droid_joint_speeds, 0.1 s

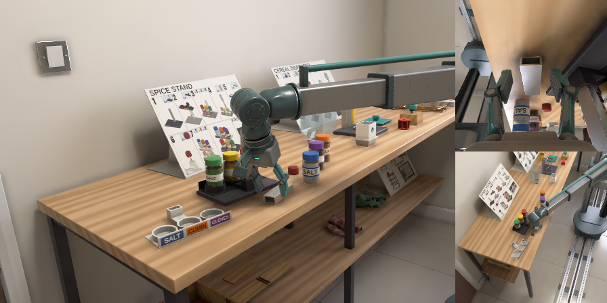R joints 30 90 209 200 -13 -105 140, 728 -441 36, -34 -5 -94, 15 -99 0, 57. Torso joints 623. Base. Camera 1442 120 391, -69 -67 -27, -68 73 -7

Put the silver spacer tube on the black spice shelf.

[0.00, -0.02, -0.001, -0.001, 0.00, 0.02, 0.01, 0.82, 0.000, 0.000, 0.000, 0.00]
